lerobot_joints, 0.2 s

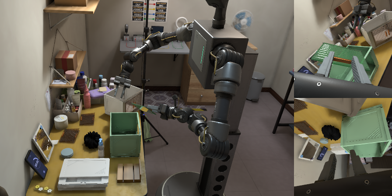R joints 54 49 -79 90 -33 5 36, 558 -213 238, 29 68 -68, -96 21 -20, 33. L joints 17 41 -92 129 48 -22 -32, 374 70 310, 76 -62 -20, -56 -47 -68, 41. Torso joints 934. Base. Camera 563 1319 1091, -11 -86 -49, -99 10 5
{"right_j1.pos": 53.7, "right_j2.pos": 48.9, "right_j3.pos": -78.9, "right_j4.pos": 89.9, "right_j5.pos": -33.4, "right_j6.pos": 5.4, "right_j7.pos": 36.3, "right_grip.pos": 30, "left_j1.pos": 16.7, "left_j2.pos": 41.0, "left_j3.pos": -91.6, "left_j4.pos": 129.1, "left_j5.pos": 47.9, "left_j6.pos": -21.9, "left_j7.pos": -31.8, "left_grip.pos": 37, "t1.pos": 934.1, "forward.pos": 0.0, "left.pos": 0.0, "turn_left.pos": 0.0}

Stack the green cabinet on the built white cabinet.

{"right_j1.pos": 60.4, "right_j2.pos": 37.1, "right_j3.pos": -82.5, "right_j4.pos": 79.7, "right_j5.pos": -44.1, "right_j6.pos": 4.7, "right_j7.pos": 37.5, "right_grip.pos": 30, "left_j1.pos": 13.7, "left_j2.pos": 37.2, "left_j3.pos": -92.5, "left_j4.pos": 125.2, "left_j5.pos": 49.3, "left_j6.pos": -14.2, "left_j7.pos": -42.5, "left_grip.pos": 29, "t1.pos": 934.1, "forward.pos": 0.1, "left.pos": 0.0, "turn_left.pos": 0.0}
